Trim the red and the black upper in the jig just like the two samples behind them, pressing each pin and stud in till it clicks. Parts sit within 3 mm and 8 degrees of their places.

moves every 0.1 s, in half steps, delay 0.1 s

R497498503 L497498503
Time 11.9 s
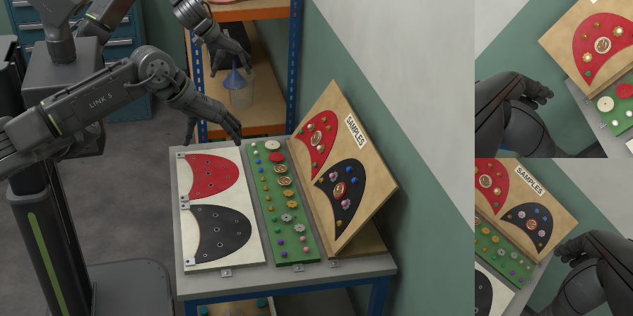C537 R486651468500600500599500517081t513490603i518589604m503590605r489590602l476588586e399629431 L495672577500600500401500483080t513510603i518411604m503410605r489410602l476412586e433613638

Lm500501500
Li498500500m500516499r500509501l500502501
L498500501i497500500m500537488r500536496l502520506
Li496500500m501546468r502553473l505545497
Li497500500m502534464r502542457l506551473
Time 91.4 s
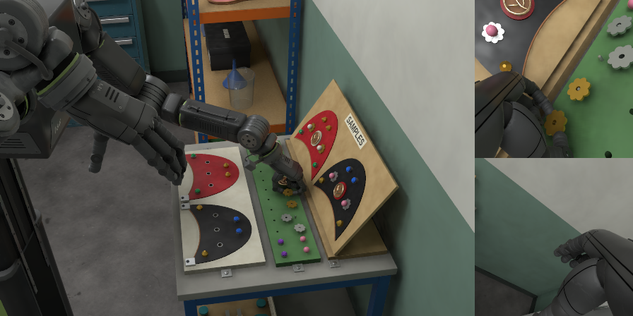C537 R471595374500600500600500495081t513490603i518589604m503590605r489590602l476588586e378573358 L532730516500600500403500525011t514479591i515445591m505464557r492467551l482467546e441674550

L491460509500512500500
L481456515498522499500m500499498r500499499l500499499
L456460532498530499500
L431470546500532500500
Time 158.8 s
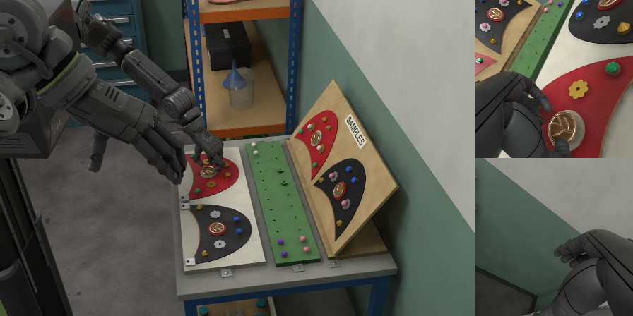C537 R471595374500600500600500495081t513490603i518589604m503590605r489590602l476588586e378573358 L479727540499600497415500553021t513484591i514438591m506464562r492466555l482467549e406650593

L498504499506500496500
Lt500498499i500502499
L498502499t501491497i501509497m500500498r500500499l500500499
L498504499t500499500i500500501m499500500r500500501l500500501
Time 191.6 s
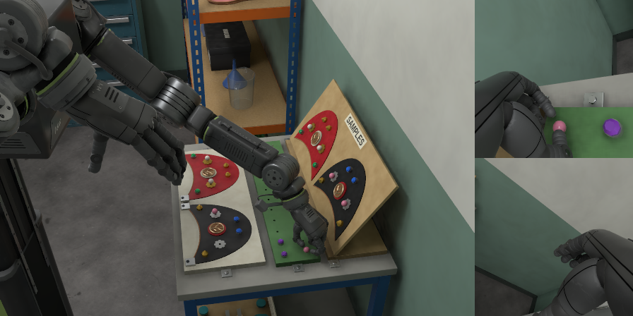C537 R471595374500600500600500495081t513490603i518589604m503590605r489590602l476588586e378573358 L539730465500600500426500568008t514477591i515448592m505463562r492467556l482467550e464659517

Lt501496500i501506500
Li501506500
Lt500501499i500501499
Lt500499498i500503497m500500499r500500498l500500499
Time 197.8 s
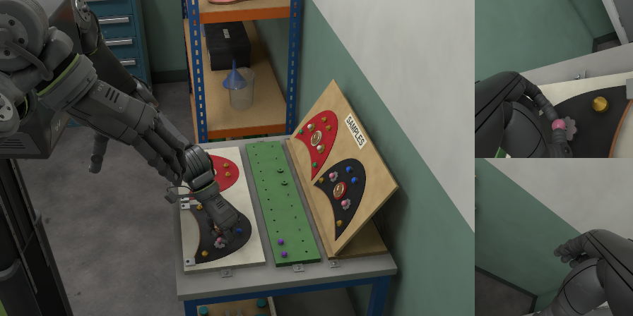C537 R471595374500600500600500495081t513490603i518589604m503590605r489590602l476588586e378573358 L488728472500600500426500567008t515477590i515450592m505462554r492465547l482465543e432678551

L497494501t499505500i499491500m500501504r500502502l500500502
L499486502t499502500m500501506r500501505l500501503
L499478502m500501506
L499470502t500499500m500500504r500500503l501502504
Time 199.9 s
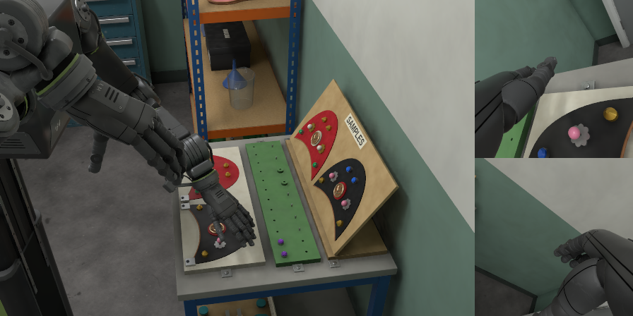C537 R471595374500600500600500495081t513490603i518589604m503590605r489590602l476588586e378573358 L489720472500600500426500567022t550414561i522383584m504376590r485384587l466404578e433677552

Lt503504504i498541508m500538510r502526510l503512505
Lt504505505i498539500m500545501r503541504l505528505
Lt504504504i499526494m500533493r502538496l506532500
Lt502503502r501521494l504523495
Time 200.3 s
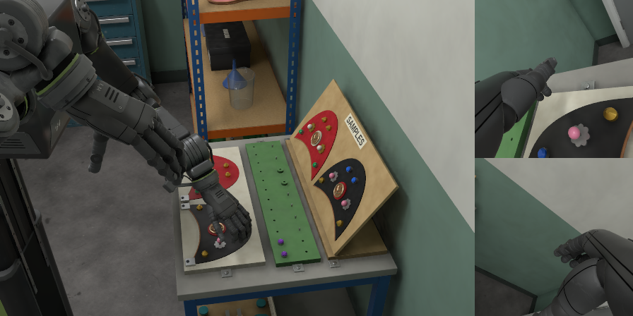C537 R471595374500600500600500495081t513490603i518589604m503590605r489590602l476588586e378573358 L488720472500600500426500567000t553418565i520426591m504420598r488420595l470425583e433677552

Li500504498
Lr500503498l500504497
L497500501498500499500i500507497m500508497r501509495l501508495
L499500502497500496500i499511494m500512494r501513492l501510493
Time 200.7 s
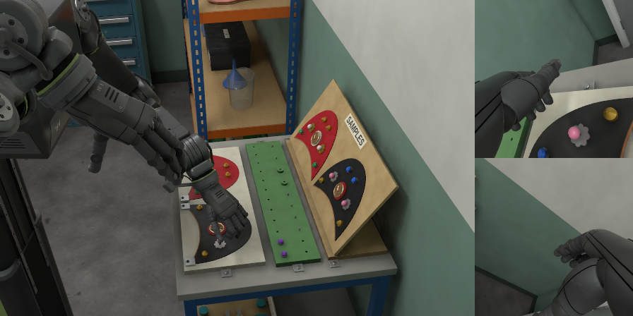C537 R471595374500600500600500495081t513490603i518589604m503590605r489590602l476588586e378573358 L488720472500600500426500567000t554420567i520433588m504429593r489434589l473442577e433677552

L499498502495502491500i499510494m500512493r501511493l501509494
L502498501495502488500i500509493m500510492r500510492l501507493
L502498501494502486500i500508492m500509491r500508492l501506493
L500502500494502486500i500507492m501508491r500507491l501506493
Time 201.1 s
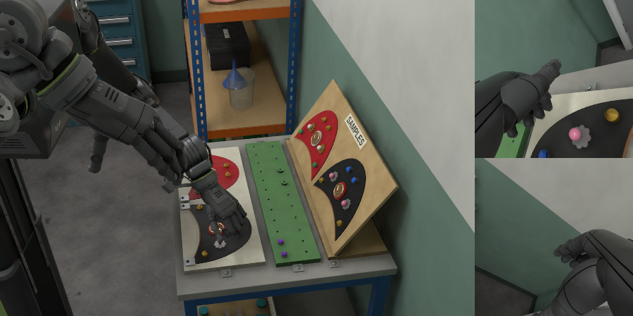C537 R471595374500600500600500495081t513490603i518589604m503590605r489590602l476588586e378573358 L489720471505600498427505568000t554420567i519446580m504445583r489449579l475453568e432677553

L500504500494502486500i500506491m501507491r500506491l500505493
L500504500493502488500i500505491m500506490r500505491l500504492
L500506500493500488500i500505491m500506490r500505490l500503492
L499508502491500487500i500505491m500506490r500505490l500503492
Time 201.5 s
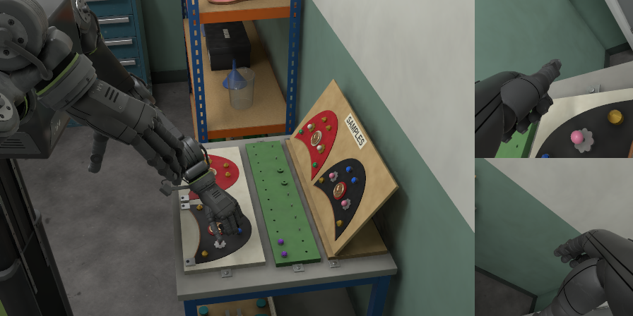C537 R471595374500600500600500495081t513490603i518589604m503590605r489590602l476588586e378573358 L490720471513599493428514568000t554420567i519455566m504455569r489458565l475460557e429678554

L497508501492502485500i500504491m500505490r500504490l500503492
L496508503494502486500i500500501m500500501r500500501l500500501
L496508503494502486500t499499500i500500499m500500499r501500500l501500500
L498510504494500486500t498499500m500500499r500500499
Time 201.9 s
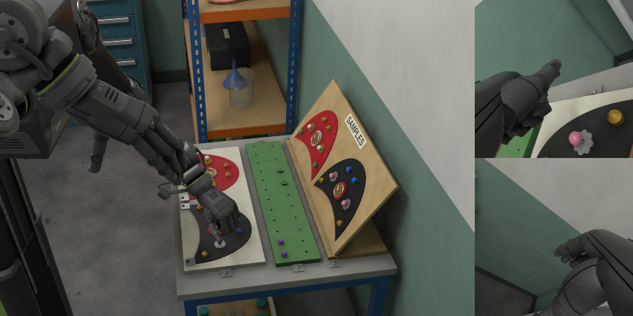C537 R471595374500600500600500495081t513490603i518589604m503590605r489590602l476588586e378573358 L490722471521597489430522568000t554420567i519458561m504458564r490461560l475462553e425679555

L498512504493500488500t496498500m500500498r500500498l500500499
L497510501493502488500t496498499i500500497m500500497r500500498l499500499
L497510501493502488500t496498499m500500497r500500498
L496510503494502486500t496498499i500500497m500500497r500500498l500500499
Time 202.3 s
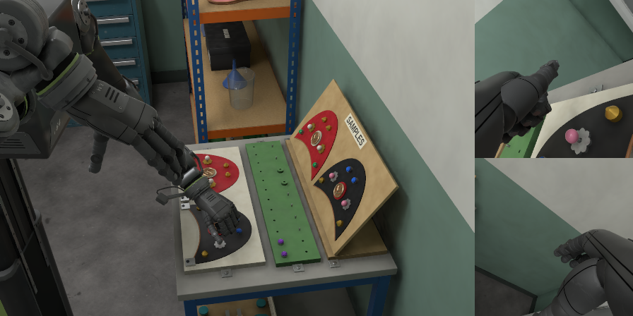C537 R471595374500600500600500495081t513490603i518589604m503590605r489590602l476588586e378573358 L490723471528595485433530568000t550418566i519458558m504458560r490460557l475462552e421679555

L496510503494502486500i500500497m500500496r500500497l500500498
L496510503494502486500t498499500i500500497m500500496r500500497
L496510503494502486500t498500500i500500497m500500496r500500497
L496510503493500488500t499500500i500500497m500500497r500500497l500500499
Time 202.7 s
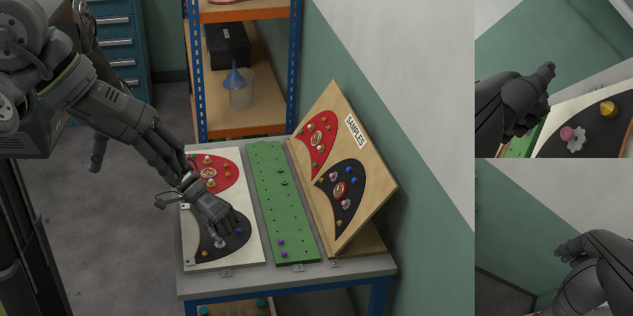C537 R471595374500600500600500495081t513490603i518589604m503590605r489590602l476588586e378573358 L490725471535592482436538567000t547416566i519458554m504458555r490460554l475462550e417681554

L496510503493500488500i500499497m500499497r500500497l500500499
L496508503494500486500t499500500i500499497m500499497l500500499
L496508503494502486500m500499497r500499497l500500499
L496506503494502486500i501499497m500499496l500500499
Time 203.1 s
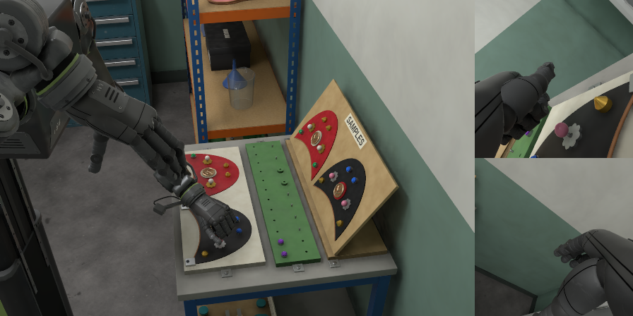C537 R471595374500600500600500495081t513490603i518589604m503590605r489590602l476588586e378573358 L490727471542588478440545566000t545416566i519458552m504459553r490461551l475462548e412682552

L496508503493502488500i501499497r500499497l500500499
L496508503495500488500m500499496l500500499
L496508503495500491500i500499497r499499497l500500499
L498506504496500494500i500499497m500499496l500500499
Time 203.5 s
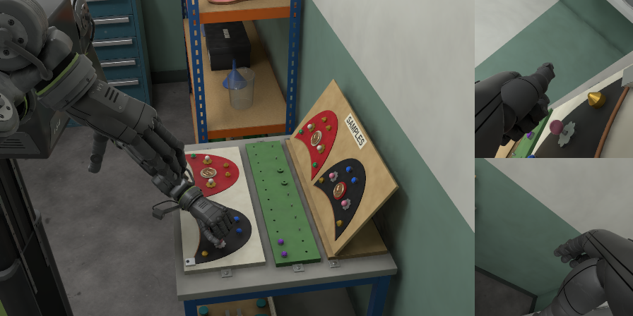C537 R471595374500600500600500495081t513490603i518589604m503590605r489590602l476588586e378573358 L490728471548584474444552565000t545416566i520459550m504460550r490461549l475462547e407683549

L499504502i500499497r500499497l500500499
L499504502i500499497m500499496r500499497l500500499
L499504502r500499497l500500499
L499504502m500499497r500499497l500500499
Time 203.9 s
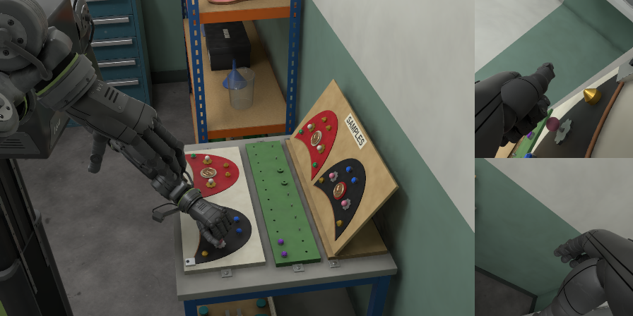C537 R471595374500600500600500495081t513490603i518589604m503590605r489590602l476588586e378573358 L490729471550583473445554564000t545416566i519461548m504461547r490462546l475462546e406683548

L497504501m500498497r500499497l500500499
L496508503
L496512503m500498498r500499497l500500499
L498514504
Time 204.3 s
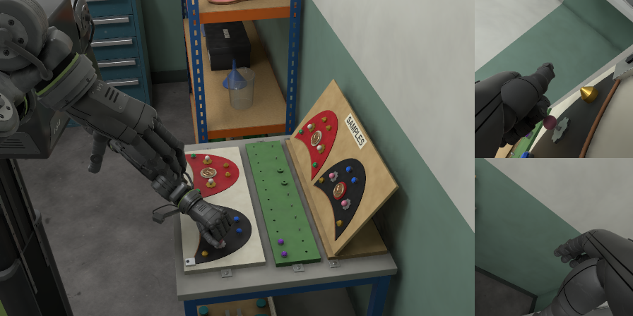C537 R471595374500600500600500495081t513490603i518589604m503590605r489590602l476588586e378573358 L490731471550583473445554564000t545416566i519461547m504462545r490463544l476462545e406684548

L499514502r500499497l500500499
L499514502
L498520504r499499497l500500499
L498524504
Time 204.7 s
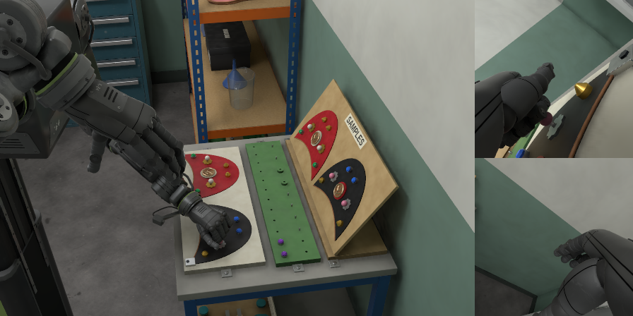C537 R470595374500600500600500495081t513490603i518589604m503590605r489590602l476588586e378573358 L490731470550582473445554564000t545416566i519461547m504462545r490464542l476462544e406684547

L498526504r500498497
L500526504l500500499
Lr500498498
hold
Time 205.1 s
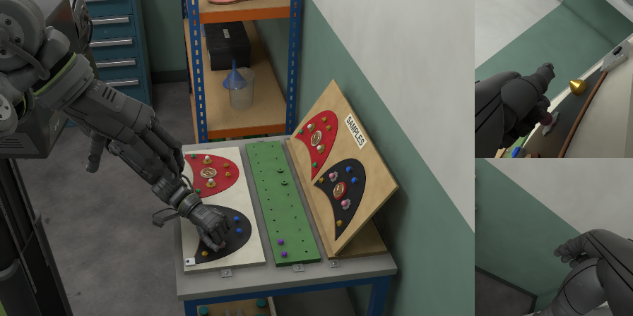C537 R470595374500600500600500495081t513490603i518589604m503590605r489590602l476588586e378573358 L490733470550582473445554564000t545416566i519461547m504462545r490464539l476463543e406684546

Ll500500499
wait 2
L499504502l499500499
L494492499
L479482483
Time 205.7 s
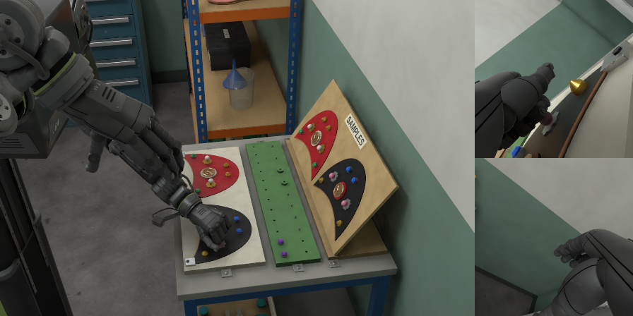C537 R471595374500600500600500495081t513490603i518589604m503590605r489590602l476588586e378574358 L489733471549583473445553564000t545416566i519461548m504462545r490464539l475463542e406684547

L463478466501502498500l500499499
L454490457499504497500
L455510460i500499499m500499499r500499500l501500500
L470520474
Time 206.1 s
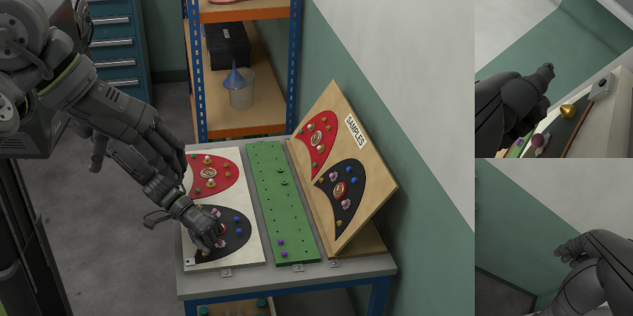C537 R471595374500600500600500495081t513490603i518589604m503590605r489590602l476588586e378573358 L483731464550582473446554565000t545416566i519461547m504462545r490464539l475463542e400685543

L486524488i500498499m500497499r500498499l500499499
L496520498m500497499
L497518501
L498518504m500498499
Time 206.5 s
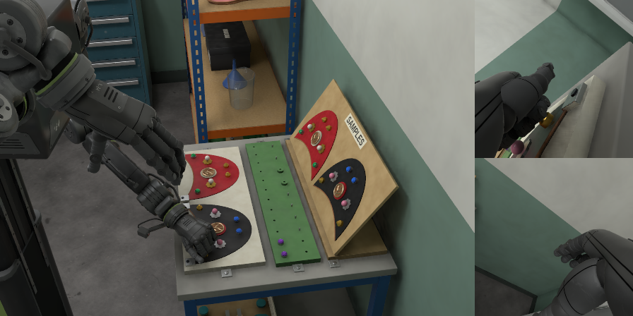C537 R471595374500600500600500495081t513490603i518589604m503590605r489590602l476588586e378573358 L481734462550582472447555565000t545416566i519461547m504462545r490465539l476463541e398685539

L498522504i500499499m500499499r500499501
hold
Li501498498m500498498r500498499l500499499
hold
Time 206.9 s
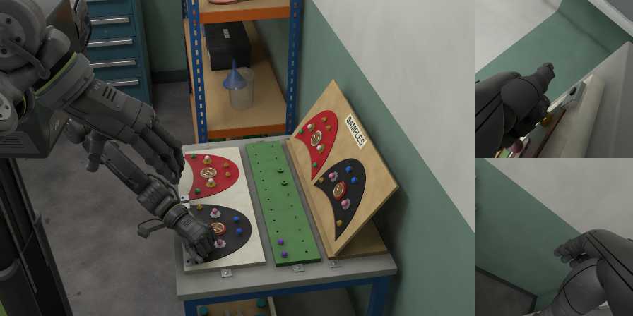C537 R470595374500600500600500495081t513490603i518589604m503590605r489590602l476588586e378573358 L481734462550582472447555564000t545416566i519460548m504462545r490464540l476463541e399685539

L499520502502500501500
hold
hold
L498506504
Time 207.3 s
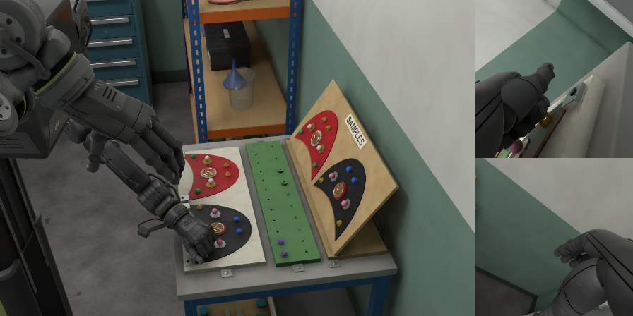C537 R470595374500600500600500495081t513490603i518589604m503590605r489590602l476588586e378573358 L481734462549582472446554565000t545416566i520460548m504462545r490465539l476463541e399685540

L500490504
L512478512
L527468527501498498500
L548472548i500498499l499500499
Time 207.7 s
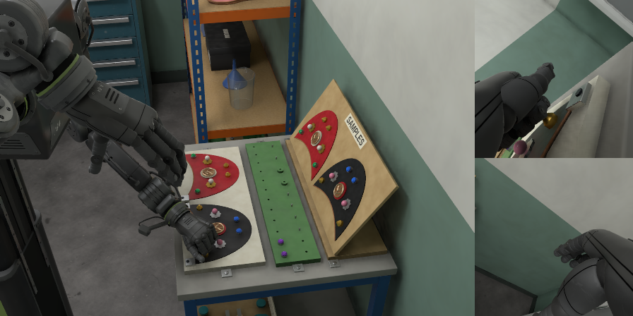C537 R471595374500600500600500494081t513490603i518589604m503590605r489590602l476588586e378573358 L483731464549583473446553565000t545416566i520461547m504462544r490465539l476463541e401685543

L565484563500496500500i500499499m500498499r500499501l499500500
L577494571498496499500
L578502569498496499500i500498499m500497499r499498499l500499499
L563510558500496500500
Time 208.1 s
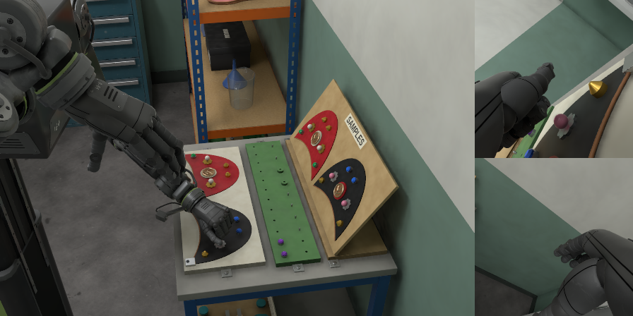C537 R471595374500600500600500495081t513490603i518589604m503590605r489590602l476588586e378573358 L495730475550583473445554564000t545416566i520461547m504462544r490465540l475464541e411682551

L543518543
L523522525r500498499l500499499
L509522513501498498500
L500520504l500499499
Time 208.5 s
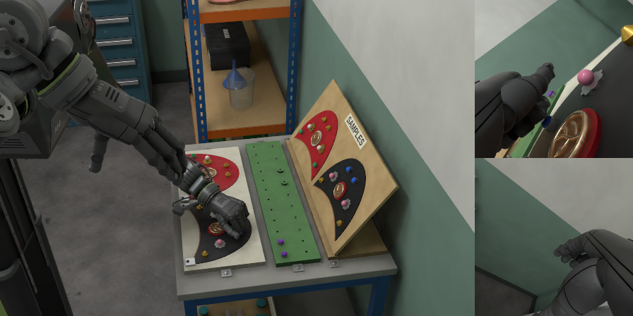C537 R471595374500600500600500495081t513490603i518589604m503590605r489590602l476588586e378573358 L501733480550583474444554563000t545416566i519461547m504462544r489465539l476464540e415682552

L497518501
L497522501
L498526504
Ll500499499
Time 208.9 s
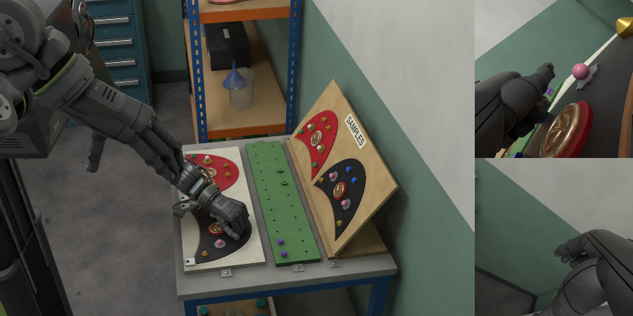C537 R470595374500600500600500495081t513490603i518589604m503590605r489590602l476588586e378573358 L501734480551582474444554563000t545416566i519461547m504462545r489465539l476464539e415682550

L499526502
hold
Ll499499499
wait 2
L499508502l500499499
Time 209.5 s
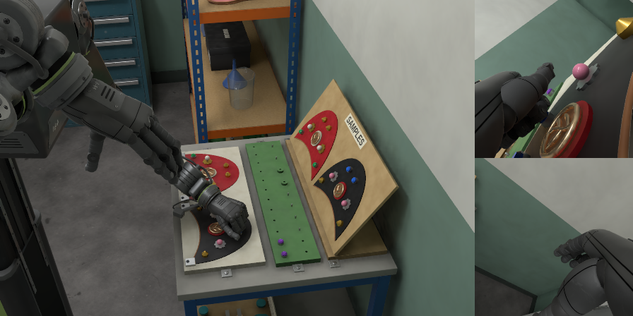C537 R470595374500600500600500495081t513490603i518589604m503590605r489590602l476588586e378573358 L501734480551582474444554563000t545416566i519461548m504462545r489465539l475464539e415682551

L497492505
L498478523500498500500
L494470544498496499500l500499499
L492484558m500498499
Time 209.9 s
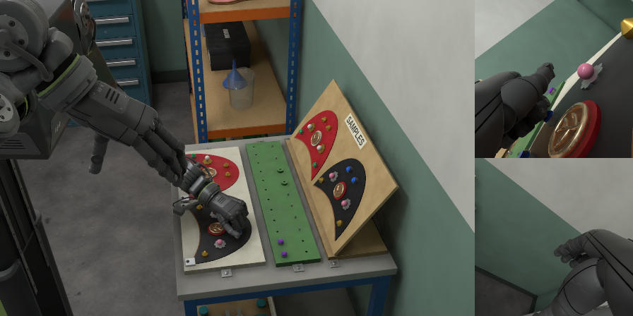C537 R471595374500600500600500494081t513490603i518589604m503590605r489590602l476588586e378574358 L501731484550583475443553562000t545416566i519461547m504462545r489465539l476464538e414681555

L490506557499496497500i500499499r500499500l500500501
L492520539l500500501
L497522521i500498499r500498499l500499499
L497522505
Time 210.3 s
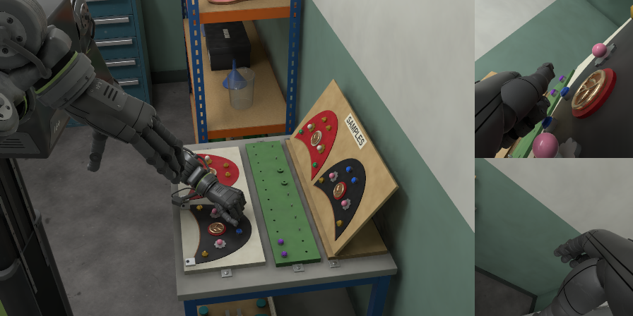C537 R471595374500600500600500495081t513490603i518589604m503590605r489590602l476588586e378573358 L500733491551582475442554561000t545416566i519461547m504462545r490465540l476464539e411680557

L499520502
L499524502
L498528504
L498530504l499499499
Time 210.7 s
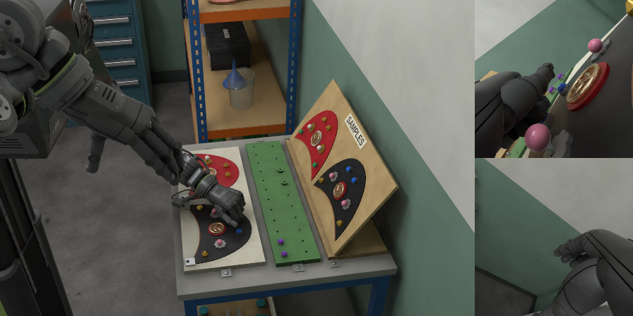C537 R470595374500600500600500495081t513490603i518589604m503590605r489590602l476588586e378573358 L500734490552582475443555561000t545416566i519461548m504462545r490465539l476464538e411680556

hold
Lm500498498
Ll500499499
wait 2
L499510502l500499499
L496492503
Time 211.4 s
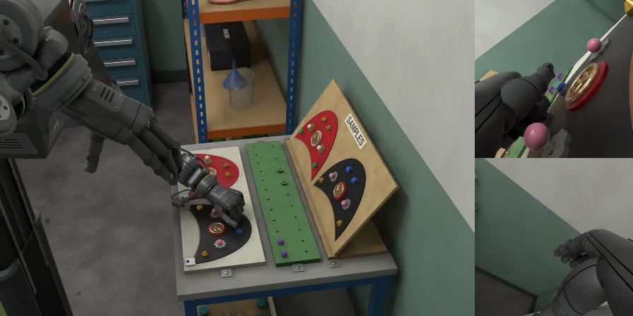C537 R470595374500600500600500495081t513490603i518589604m503590605r489590602l476588586e378573358 L500734490551582476442554561000t545416566i519460548m504462546r490465539l475464537e411680557

L488480507500498500500
L471470513
L451472523
L435484528500498500500
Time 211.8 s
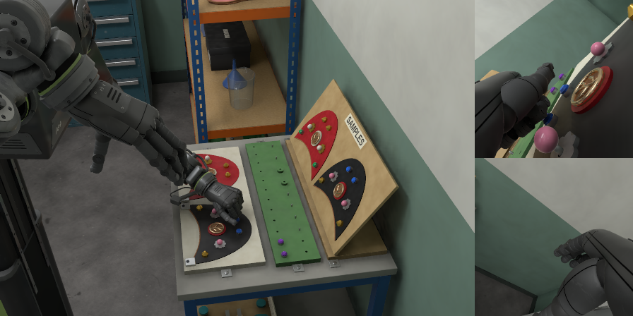C537 R471595374500600500600500495081t513490603i518589604m503590605r489590602l476588586e378573358 L496730492551583476442554561000t545416566i519461547m504462545r490465539l476464537e407679560

L436494526500498500500
L449502522
L469508514498498499500
L485514508
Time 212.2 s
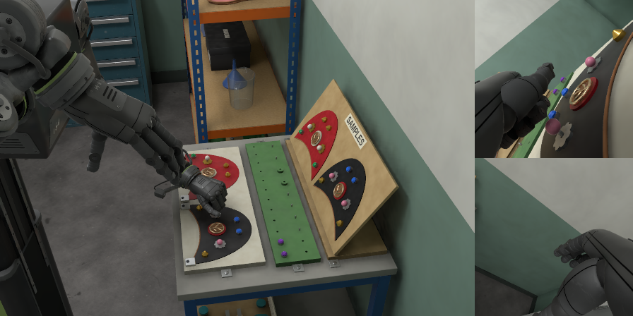C537 R470595374500600500600500495081t513490603i518589604m503590605r489590602l476588586e378573358 L487730496551583477441554560000t545416566i519461547m504462545r490465539l476464537e397677563

L497516505
L500516504
L502518505
L501522507
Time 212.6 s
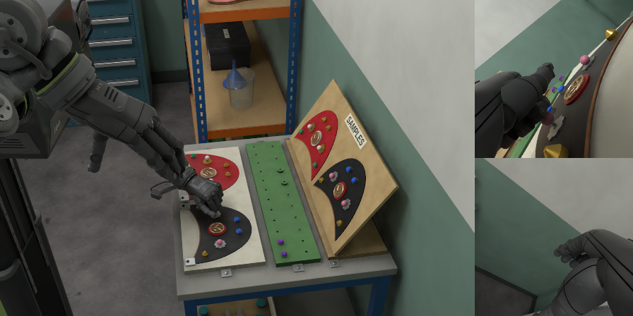C537 R470595374500600500600500495081t513490603i518589604m503590605r489590602l476588586e378573358 L486731496552582476441554560000t545416566i519461547m504462545r490465539l476464537e396678561

L504528506
L505532507
hold
hold
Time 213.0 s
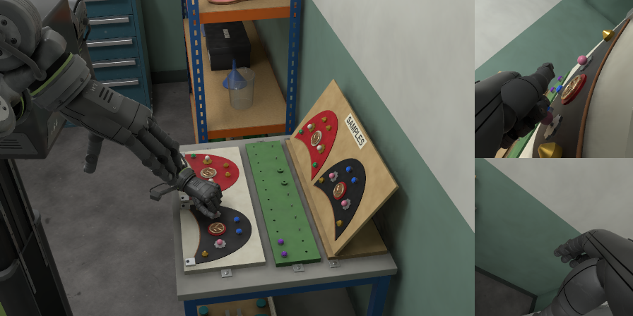C537 R469595374500600500600500495081t513490603i518589604m503590605r489590602l476588586e378573358 L486732496552582476441555559000t545416566i519460548m504462545r490465539l476464537e396678561

hold
hold
L509524509
L512518512
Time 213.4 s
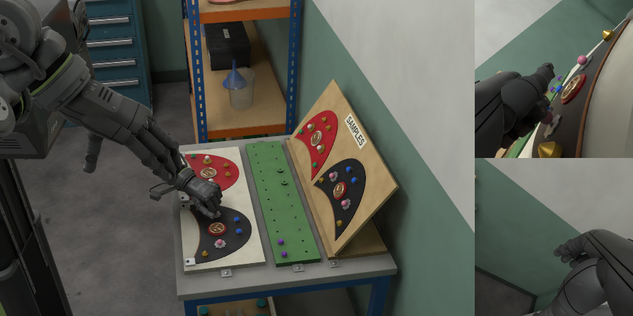C537 R470595374500600500600500495081t513490603i518589604m503590605r489590602l476588586e378573358 L486732496552582476441555560000t545416566i519460548m504462545r490465539l476464537e397678561

L514526513
L515536514
hold
L509530509
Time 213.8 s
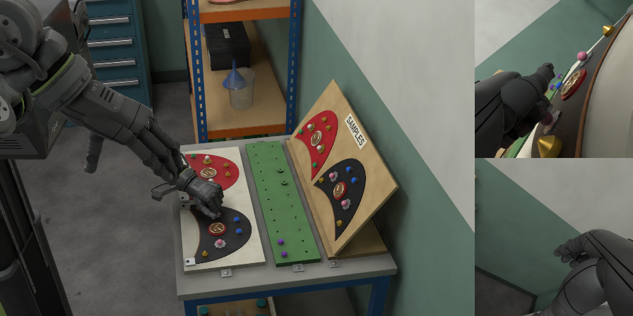C537 R469595374500600500600500495081t513490603i518589604m503590605r489590602l476588586e378573358 L487733497552582476441555560000t545416566i519460548m504462545r490465539l476464537e397678561

hold
hold
hold
L504510506
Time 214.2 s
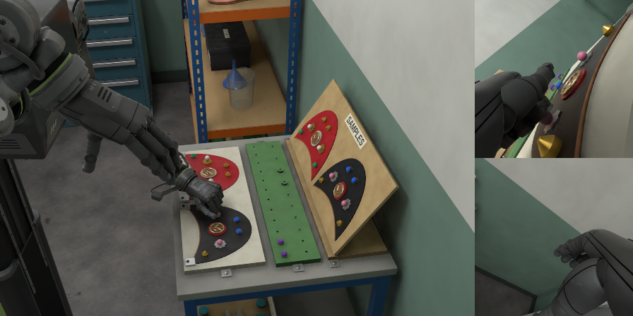C537 R469595374500600500600500495081t513490603i518589604m503590605r489590602l476588586e378573358 L487733497552582476441555560000t545416566i519460548m504462545r490465539l476464537e397678561

L496494505
L476484513502498501500
L455478525
L440490531
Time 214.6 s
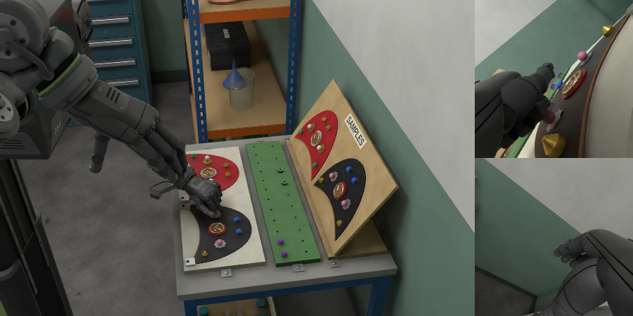C537 R472595374500600500600500495081t513490603i518589604m503590605r489590602l476588586e378573358 L483731500551583478440553560000t545416566i519461547m504462545r490465539l476464537e393677563

L442510527498498499500i500499499m500499499r500499501l500500501
L462524519
L482526509i500498499m500497499r500498499l500499499
L496524505500498500500m500497499
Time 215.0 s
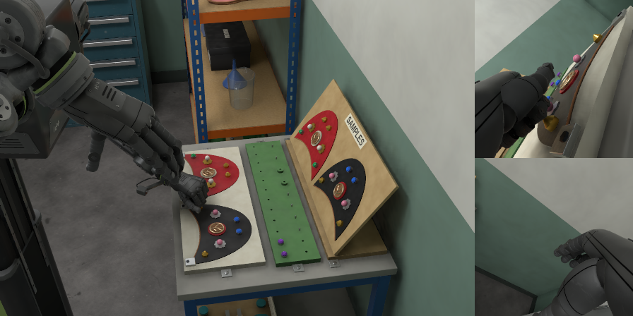C537 R470595374500600500600500494081t513490603i518589604m503590605r489590602l476588586e378573358 L476733502552583478440554559000t545416566i519461547m504462545r490465540l476464538e386675562

L501522503
L501524503
L501530503i500499499m500499499r500499501l500500501
hold
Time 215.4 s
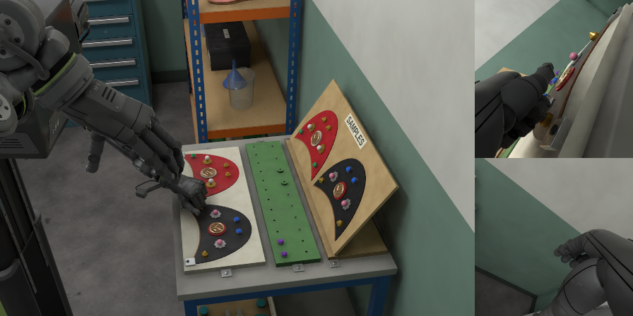C537 R470595374500600500600500495081t513490603i518589604m503590605r489590602l476588586e378573358 L476734502553582477440555558000t545416566i519461548m504462545r490465539l476464537e385675561

L501528503i501498498m500498499r500498499l499499499
hold
hold
hold
L501510503l500499499
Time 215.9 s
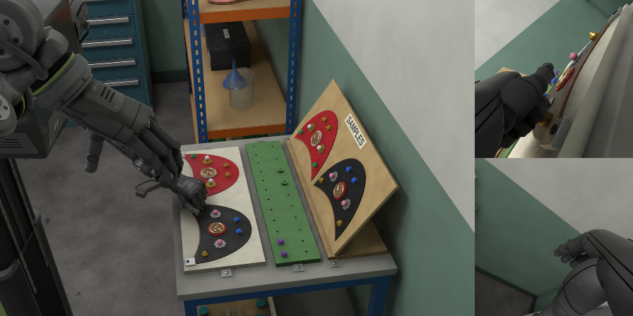C537 R470595374500600500600500495081t513490603i518589604m503590605r489590602l476588586e378573358 L476734502552582477440554558000t545416566i520460548m504462545r490465539l475464537e386675562

L500492504
L498478517
L496468536501498498500
L492474563499496497500
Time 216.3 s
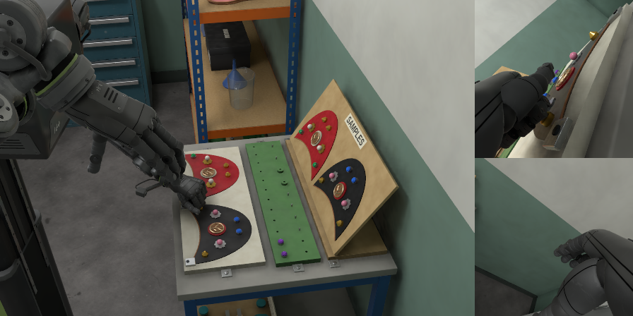C537 R471595374500600500600500495081t513490603i518589604m503590605r489590602l476588586e378574358 L476732504551583478439553559000t545416566i520461547m504462545r490465539l475464537e384674565

L489488577499494497500i500499499m500499499r499499501l500500501
L491506573
L494518557500494500500i500498499m500498499r500498499l500499499
L497524534m500497499l500499498
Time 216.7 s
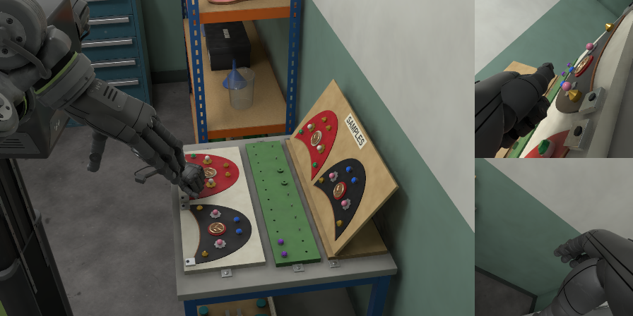C537 R470595374500600500600500495081t513490603i518589604m503590605r489590602l476588586e378573358 L475731516553582479438554557000t545416566i520461547m504462545r489465540l475465538e381670569

L499524515
L499522506
L499520502
L498526504e501512480
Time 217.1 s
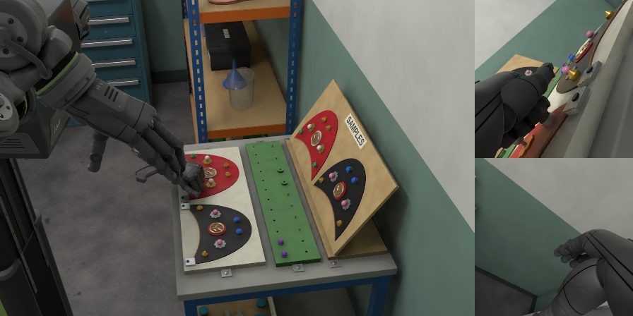C537 R470595374500600500600500495081t513490603i518589604m503590605r489590602l476588586e378573358 L474733518553582480437554556000t545416566i520461547m504462545r490465539l476464537e381670568

L500530504
hold
hold
hold
